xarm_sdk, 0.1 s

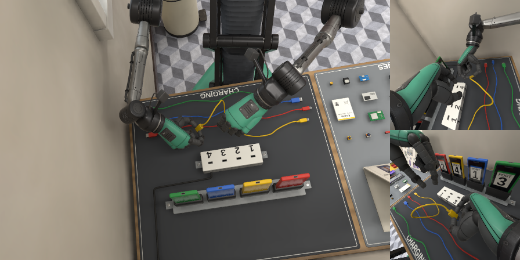R 430 -109 101, -49 51 -70, 81 56 -16, 5, tips 18 33 106, 18 60 108, 7 45 63, -10 43 56, -22 42 51. L 433 -23 183, -8 -31 -95, -72 68 -16, 13, tips 15 -27 125, 15 -66 126, 6 -44 74, -10 -40 66, -22 -39 59. Base. Camera 771 2 1021, -34 -13 -93, -10 99 -10
right.set_servo_cartesian([430.5, -108.5, 101.1, -167.4, -43.9, 115.9])
right.set_gripper_position(42)
right.move_thumb(18.0, 32.8, 106.3)
right.move_index(18.4, 59.8, 107.6)
right.move_middle(6.5, 45.2, 63.5)
right.move_ring(-10.4, 42.8, 56.0)
right.move_little(-21.9, 42.0, 51.1)
left.set_servo_cartesian([432.5, -23.2, 183.1, -170.3, -16.0, -136.2])
left.set_gripper_position(113)
left.move_thumb(14.9, -26.9, 124.8)
left.move_index(15.4, -65.7, 125.8)
left.move_middle(6.3, -43.5, 74.3)
left.move_ring(-9.9, -40.4, 66.0)
left.move_little(-21.6, -38.9, 59.5)
base.move(0.0, 0.0, 0.0)

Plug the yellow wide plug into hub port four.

right.set_servo_cartesian([426.3, -89.4, 107.9, -165.2, -53.5, 116.3])
right.set_gripper_position(0)
right.move_thumb(18.4, 36.0, 105.1)
right.move_index(19.1, 55.7, 105.7)
right.move_middle(6.6, 44.4, 63.2)
right.move_ring(-10.7, 43.1, 55.8)
right.move_little(-21.4, 41.7, 51.6)
left.set_servo_cartesian([432.3, -30.3, 182.8, -170.6, -17.1, -137.1])
left.set_gripper_position(112)
left.move_thumb(15.1, -26.5, 124.2)
left.move_index(15.2, -66.0, 125.8)
left.move_middle(6.3, -43.4, 74.5)
left.move_ring(-9.9, -40.5, 66.0)
left.move_little(-21.3, -38.9, 59.2)
